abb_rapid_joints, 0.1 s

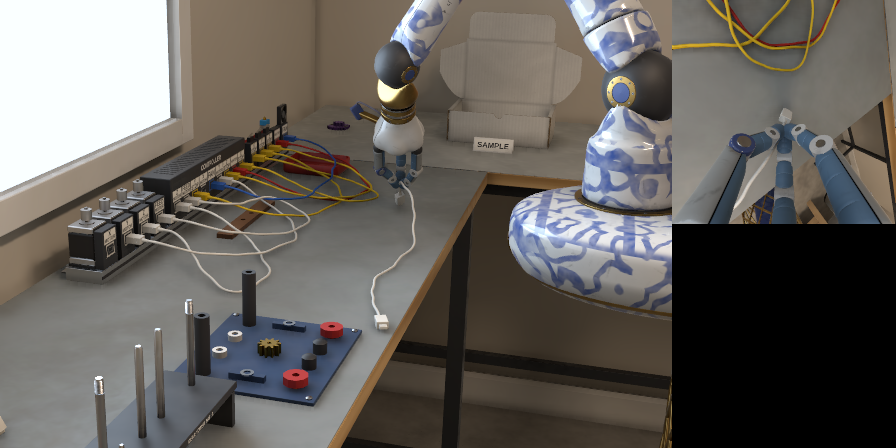R joints 33 33 25 121 110 -42 11, 451 -195 63, 5 -46 -89, -81 -54 24, 0, tips 0 -6 148, 5 3 149, -6 4 149. Torso joints 584. Base. Camera 111 1491 527, 25 -92 -31, -96 -27 2
MoveAbsJ [33.2,33.2,25.0,121.4,110.0,-42.4,10.6], vmax, fine, tool0;
g_MoveTo 0.0;
Set_thumb [0.0,-6.4,148.4];
Set_index [5.3,3.4,149.4];
Set_middle [-5.8,4.1,149.1];
Set_torso [583.7];
Set_base [0.0,0.0,0.0];

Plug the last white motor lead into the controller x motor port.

MoveAbsJ [33.0,33.7,24.8,121.4,109.4,-42.3,11.2], vmax, fine, tool0;
Set_thumb [0.0,-1.4,144.4];
Set_index [-2.7,-1.6,143.4];
Set_middle [2.2,-0.9,143.1];
